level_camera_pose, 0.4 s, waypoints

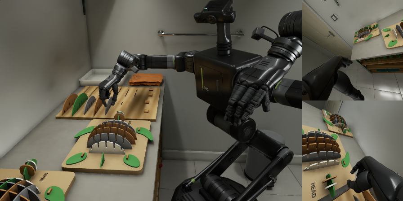R -200 450 1070, -5 100 -6, -79 -7 -61, 10, tips 15 29 125, 16 65 125, 6 43 74, -9 40 66, -22 39 59. L 231 253 542, 0 100 0, 90 0 43, 96, tips 15 12 123, 21 -106 124, 4 -106 125, -13 -107 122, -28 -104 102. Base. Camera 1362, 0 38 93, 100 1 0
R450612517495600494421493439010t500500500i500500500m500500500r500500500l500500500 L558563385500600500590500543096t500500500i500500500m500500500r500500500l500500500 B500500500

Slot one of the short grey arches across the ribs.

R445615545492600498401492485010i500501500 L558563386500600500590500543096
